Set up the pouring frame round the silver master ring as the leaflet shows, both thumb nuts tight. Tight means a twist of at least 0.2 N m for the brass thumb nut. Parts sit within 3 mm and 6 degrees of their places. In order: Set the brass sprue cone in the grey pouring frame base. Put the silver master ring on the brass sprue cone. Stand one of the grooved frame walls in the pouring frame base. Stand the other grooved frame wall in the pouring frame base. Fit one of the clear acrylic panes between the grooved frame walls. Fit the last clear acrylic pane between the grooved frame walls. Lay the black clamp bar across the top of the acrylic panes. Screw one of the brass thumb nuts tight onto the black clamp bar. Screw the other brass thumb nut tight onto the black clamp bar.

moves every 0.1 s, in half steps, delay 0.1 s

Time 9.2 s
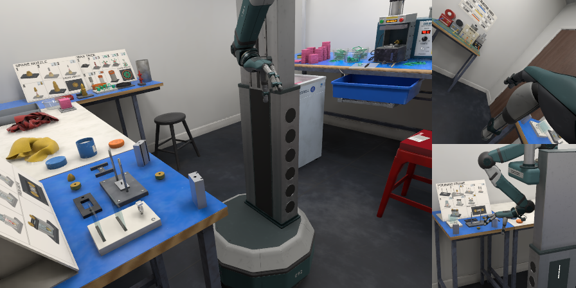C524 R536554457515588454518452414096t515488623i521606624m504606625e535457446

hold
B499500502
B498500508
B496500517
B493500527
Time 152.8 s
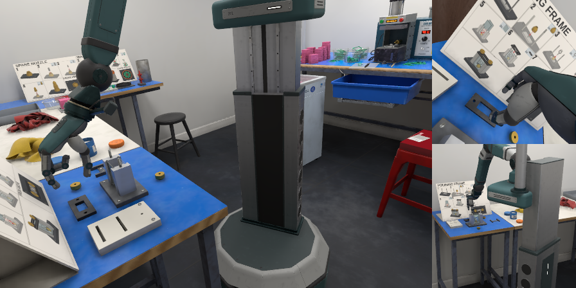C524 R410572384501600498422500437033t515514624i515580626m506544574e464444436

Rt500484501i500517500
Rt500478500i500520499
Rt501480498i501517497
hold
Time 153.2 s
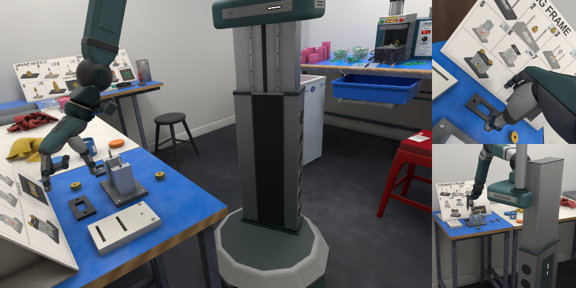C524 R410572384501600498422500437066t515492624i515602625m506544574e464444436

Rt500495499
hold
hold
R500492500t500512501i500488500
R500486500
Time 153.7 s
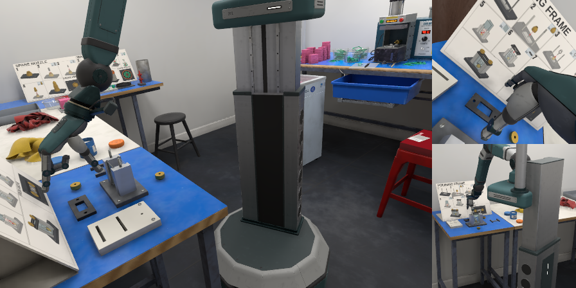C524 R410572384501600498422500437069t515488623i516602625m506544574e464444436

Rt500513500i500490498
R500504502500502500500t500511494i500490486
R500524502500502498500t500513487i500488483
R500538500500502498500t500511484
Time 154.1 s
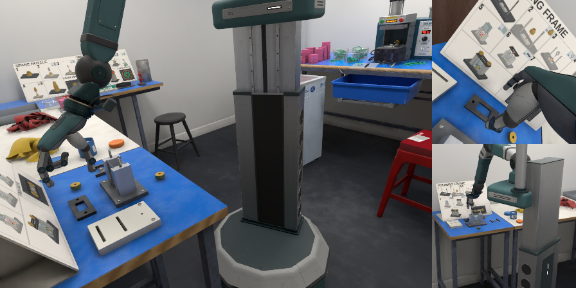C524 R410571384501600497422500438042t515507621i516582617m506544574e464444436

R500552500498502498500t499504491
R500562500498504498500t500501497i500501500
R498560500t500503500i500498500m500500499
R498550500498502500500t501502497i500500499m500500501
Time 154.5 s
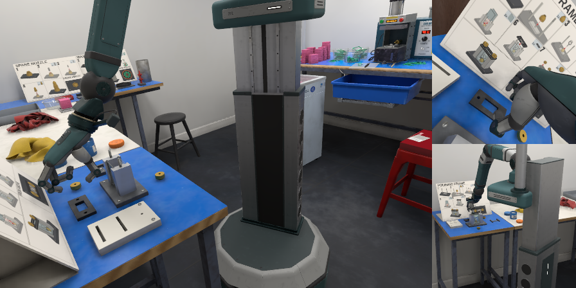C524 R410581384503600497421500439032t515514609i516578608m506544574e463452435

R500536500t500503500i500497499m500500499
R500524502t500500498i500501499m500500501
R500512500t500500499i500501500
hold
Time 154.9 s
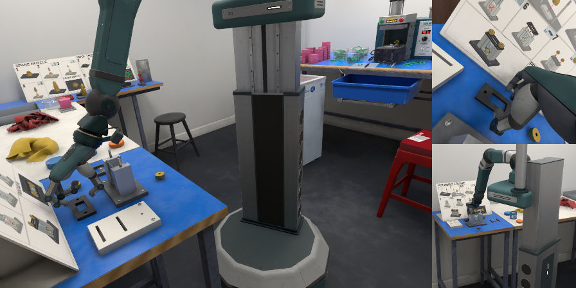C524 R409589384503600496420500440029t516517608i516577607m506544574e463461435

hold
hold
R500510502
R500520502
R500524502
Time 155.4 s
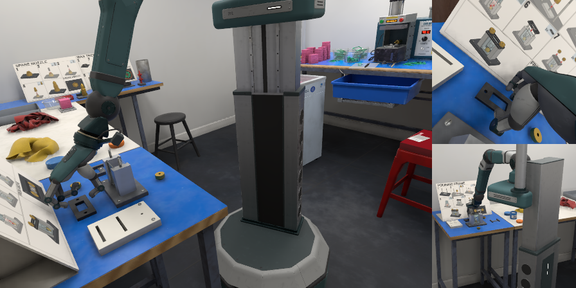C524 R410590384503600496420500440029t516516607i516577608m506544574e463462435

R500520500
R500514500
hold
hold
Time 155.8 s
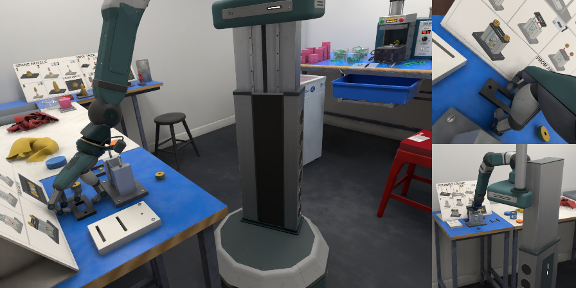C524 R410594384503600496420500440029t516516607i516577608m506544574e463466435

hold
Rt501505499i501495500
hold
Rt501505500i501495500
Rt500499500i500499500
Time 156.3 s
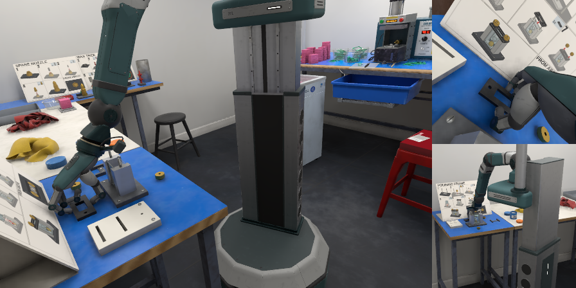C524 R409594384502600496420499440024t517520607i517574608m506544574e463466435

Rt500501500i500498499m500500499
Rt500503499i500496498m500500497
Ri500496499
Rt500504499m500500497
R500492500m500500497
R500478500m500500497
R500456502t501504499i501495499m500500497
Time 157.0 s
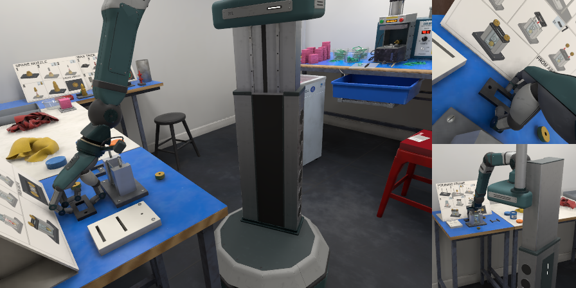C524 R410594384503600496420500440023t516520606i516573607m506544570e463464435

R503434503
R510418508m500500497
R519408514
R530408524t499504499m500500497
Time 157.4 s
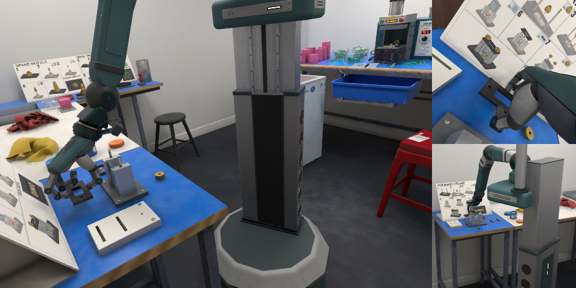C524 R411580386502600496420499440023t517520606i517573608m506544566e463447436

R543414536
R553432548
R563452554t500504499m500501498
R560478550
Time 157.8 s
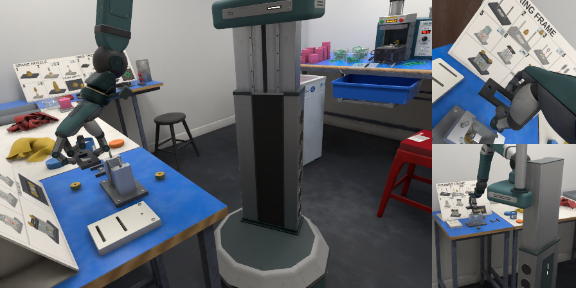C524 R419565392502600495420499440023t516521606i517573608m506544564e466432438

R550504540
R533522528
R515528513
R503522503
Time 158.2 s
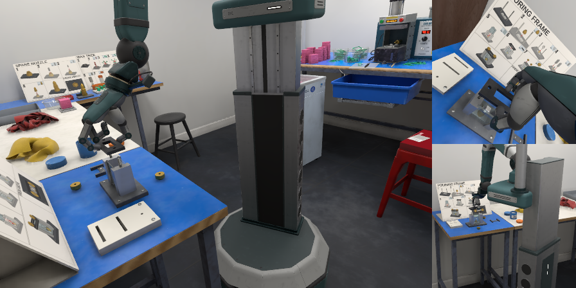C524 R429564401502600496420499440024t516521606i517573608m506545562e467427439

R500510500
R500502500
hold
hold
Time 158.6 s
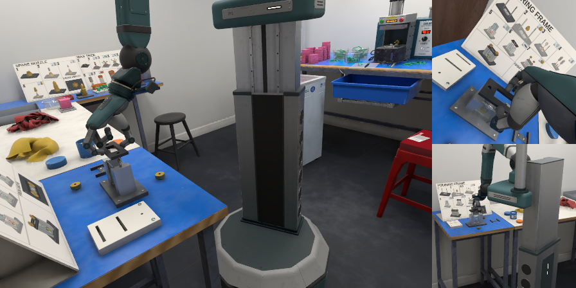C524 R429567401502600496420499440024t516521606i517573608m506545562e466429439

hold
R500502500500502498500
R500506500499504496500
R500508500497506497500
R500510500
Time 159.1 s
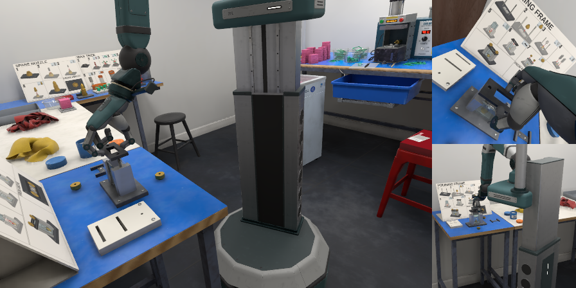C524 R429568401504600495419501442024t516521606i517573608m506545562e466430439

R500510500
R500510500
R500510500
R500512500
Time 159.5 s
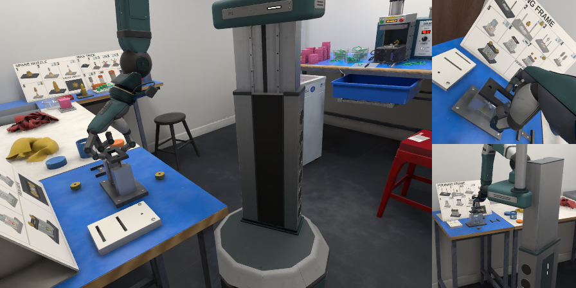C524 R429570401504600495418500443024t516521606i517573608m506545562e466432438

R500512500
R500512500
R500512500
R500512500
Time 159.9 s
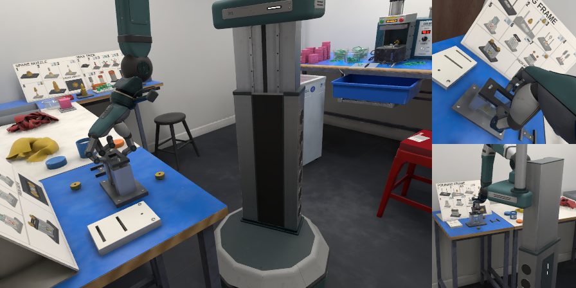C524 R429572401504600495418500443024t516521606i517573608m506545562e465434438

R500508500
hold
hold
Rt501504499
Rt500502500i500498500
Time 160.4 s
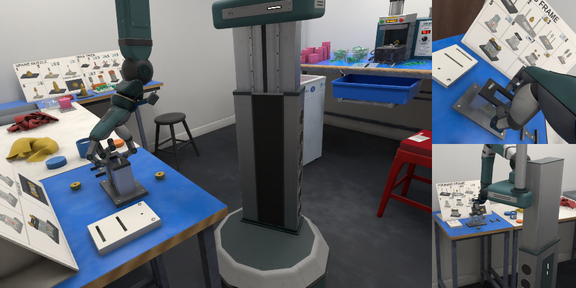C524 R429574401504600494418500443024t516520606i517573608m506545562e465436437

Rt500499500i500501500
Rt499497500i500503500
Rt498496500i500504499
Rt499496501i500504500
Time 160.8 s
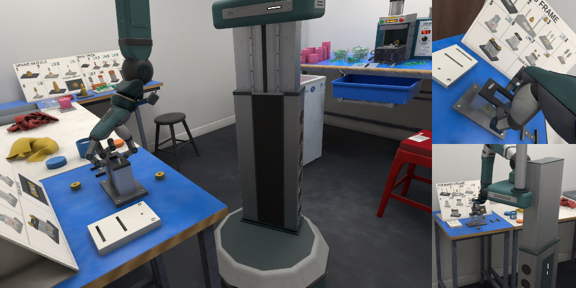C524 R429574401504600494418500443027t516518607i517575608m506545562e465436437

Rt500497501i499503501m500499503
Rm500499506
Rm500500507
R500488500m500500506
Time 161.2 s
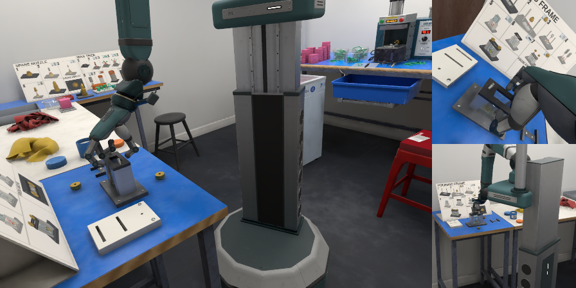C524 R429574401504600494418500443032t515515607i516579608m506544568e465436437

R500470500m500500506
R500458500
R500458500
R500472500
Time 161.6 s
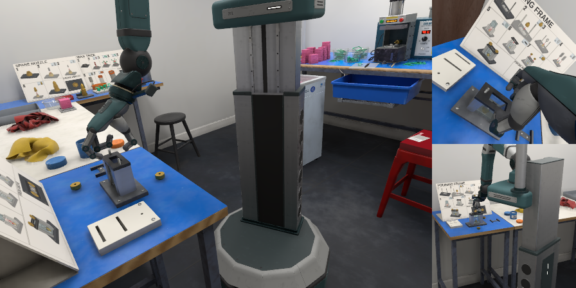C524 R429568401504600494418500443032t516515607i516579609m506544574e466431438

R500488500
hold
hold
hold
Rt501499502i500501503m500500502
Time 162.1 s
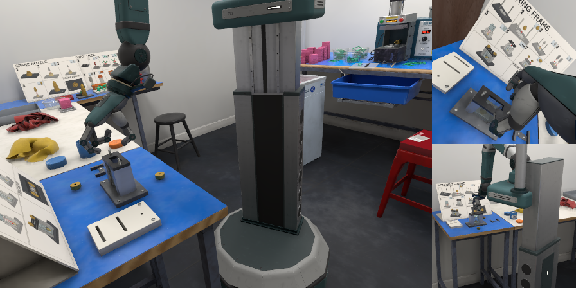C524 R429565401504600494418500443032t516515607i516579609m506544574e467428439

Rt502494510i500508511m499501516
Rt502486515i502518516m498515537
Rt499478513i503522511m498547546
Rt498481506i505513504m499559532
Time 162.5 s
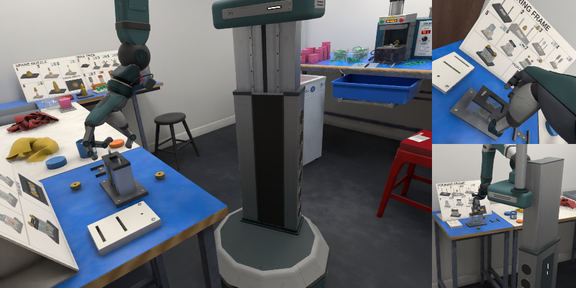C524 R429565401504600495418500443064t517500623i517599625m504560613e467428439

Rt500489500i504505500m500539512
Rt499495499i503503500m500521501
Rm500509499
Rm500506500
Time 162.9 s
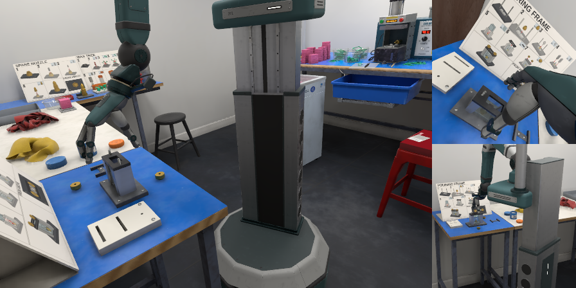C524 R429565401504600495418500443096t516488623i521605624m504602626e467428439

Rt500503501i500497501m500496500
R510494506t500515501i500488501m500487500
R525488511498496502500t500516501
R548486522496492509500t500512500i500490499m500488500
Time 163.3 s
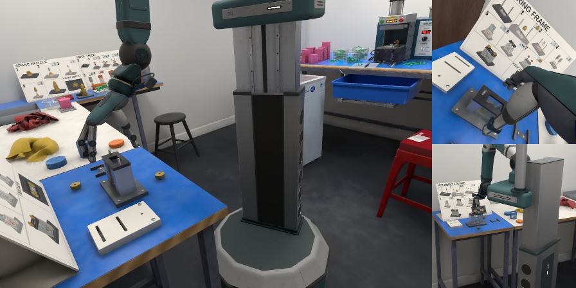C524 R430564402504600494418500442084t515497625i521596626m504597625e467427439

R566492531493490516500t500510499i500491499m500488500
R570504532493490514500t500513500i500489500m500488500
R566520529496490511500t500514500i500488500m500488500
R554542523503488503500t500503500i500499500m500499500
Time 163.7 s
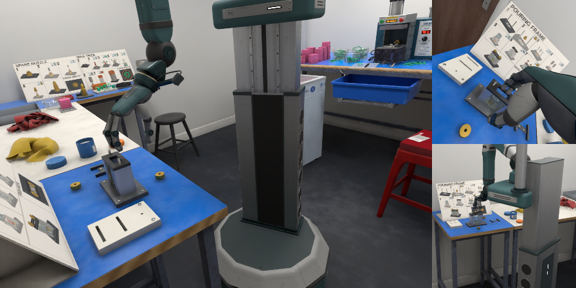C524 R443563408496599490423490437055t515512624i521583625m504582625e469425438

R547560518511488495500t500511498i500493499m500497499
R531570512515490493500t500502500i500495500m500496500
R520574506514492491500t500502500i500495500
R509562502509496494500t500501500m500500501
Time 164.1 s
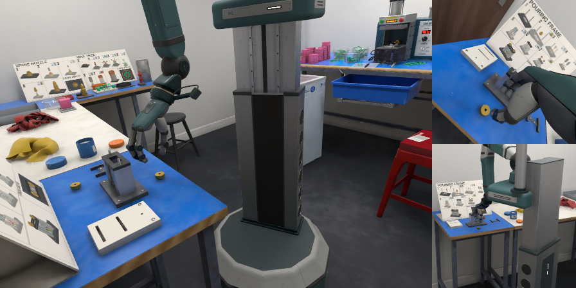C524 R451578411499600499428498430041t515520624i521575625m504576625e468438433

R504542501503498497500t501515498i500491499m500497499
R500520500t500502500i500498500m500498500
R500508500t500496501i500501500m500499500
hold
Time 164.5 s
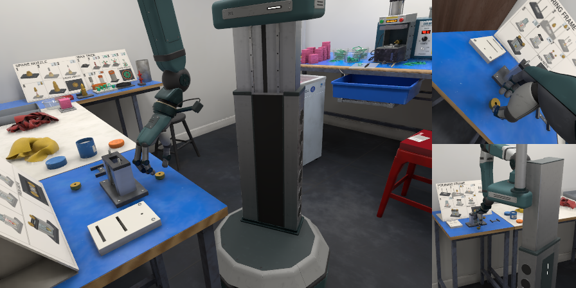C524 R452584412500600500429500430034t516524624i521572625m504574625e468443432

hold
R500508498t500501500i500497500m500497500
R500520498t500506499m500498500
R500524500t500502500m500497500
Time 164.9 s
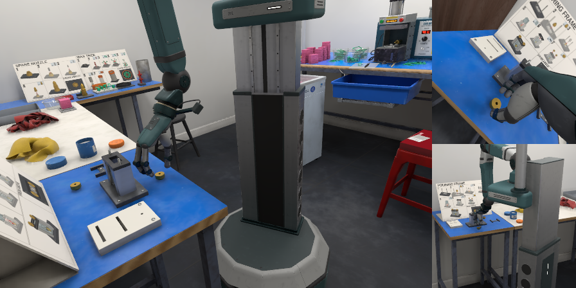C524 R452586411500600500429500430035t516522624i521571625m504573625e467445432

R500522500t500508498i500496499m500497499
R500512500t500499500i500501500m499500500
R500506502i500501500m500500501
Rm500500501
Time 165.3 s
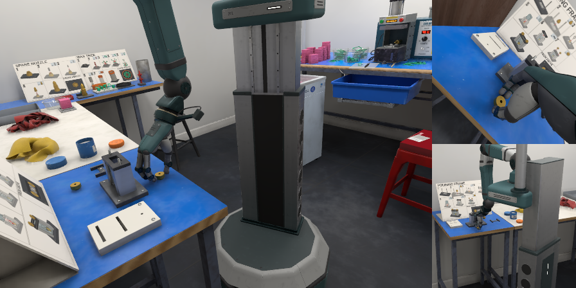C524 R452589411500600500429500430030t516526623i521570625m504571625e467448431

R500500500
Rt500503501i500497501m500494500
hold
Rt500504500i500496500m500494499
Rt500505500i500494500m500494500
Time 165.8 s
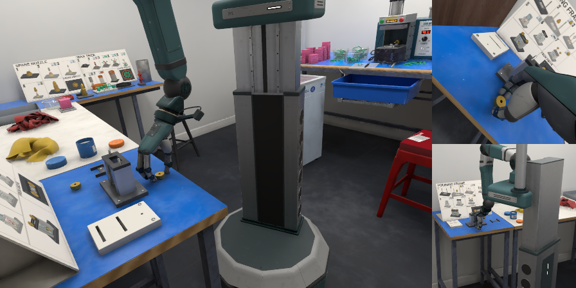C524 R452589411500600500429500430026t516526625i521568626m504566626e467448431

Rt500505500i500494500m500494500
Rt499500500i500494500m500499500
Rt500502499i500498499m500498499
Rt500507498i500497498m500497498
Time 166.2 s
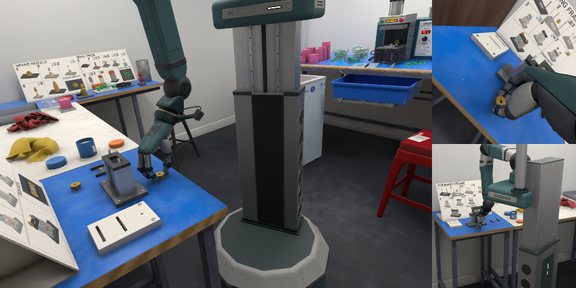C524 R452589411500600500429500430021t515527625i521563626m504563626e467448431

Rt501510498i500497499
Rt500508498m500497499
hold
Rt500506499i499496499
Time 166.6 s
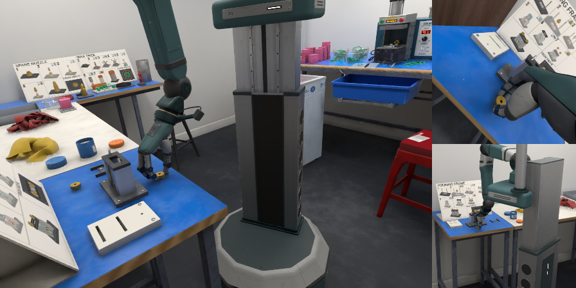C524 R452589411500600500429500430019t515529624i522563626m504563625e467448431

R500496500
R500482500
R498462500
R495442497
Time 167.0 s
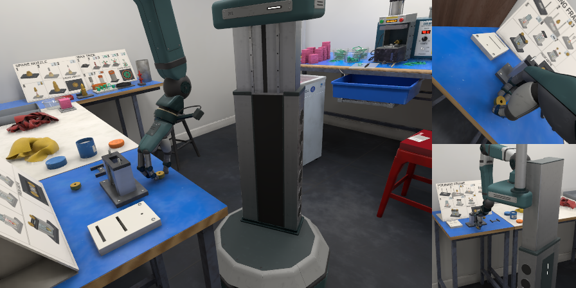C524 R452588411500600500429500430020t515528625i521563626m504563626e467447431

R492426492
R486422483
R479424478
R471430470
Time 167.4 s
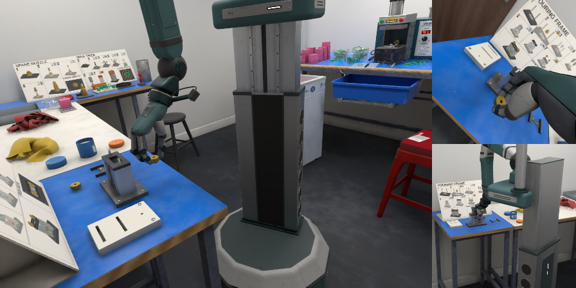C524 R450574410500600500429500430020t515528625i521563626m504562626e469433434

R465436463
R460448456
R454458451
R454478451
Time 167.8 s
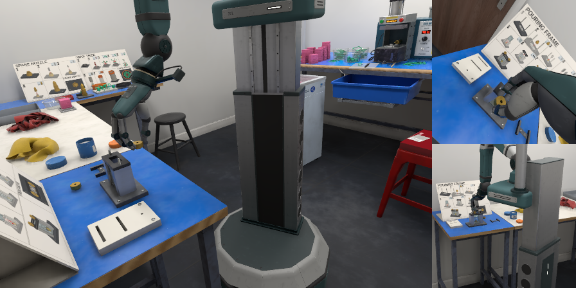C524 R442560401500600500429500430020t515528625i521563626m504562626e473420437

R457496454
R473516471
R487524488t501508498i500496499
R498520498t501507498
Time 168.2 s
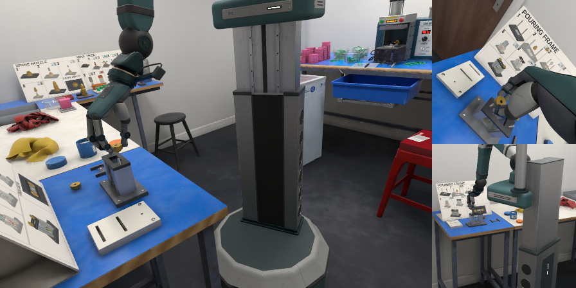C524 R435559393501600500429501430020t515528625i521563626m504562626e473423436

hold
hold
hold
R500502502
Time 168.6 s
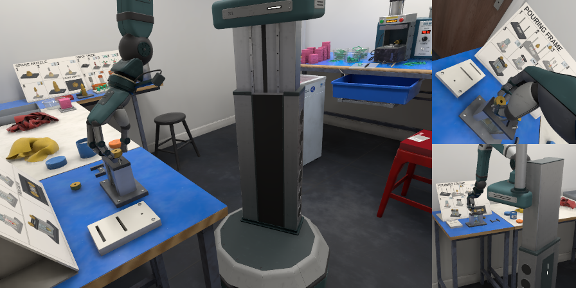C524 R435562393500600500429500430019t516529624i521563626m504563626e472425435

R502506502
R502510500
R502512500
R500512500
